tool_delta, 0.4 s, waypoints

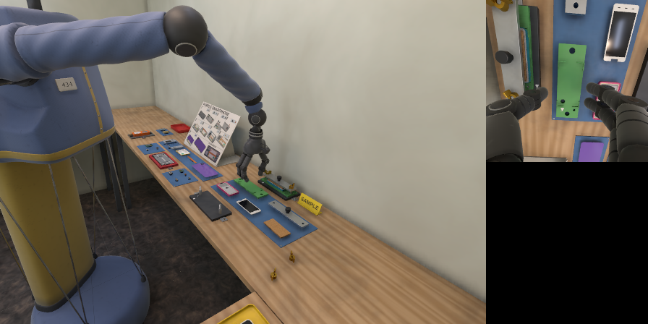R 70 541 1080, -1 100 0, -81 -1 -58, 67, tips 0 -46 176, 15 44 178, -15 44 178. Base. Camera 1422, 2 41 91, 100 -5 0

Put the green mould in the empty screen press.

R498507553500500500501t500500500i500500500m500500500 B500500500
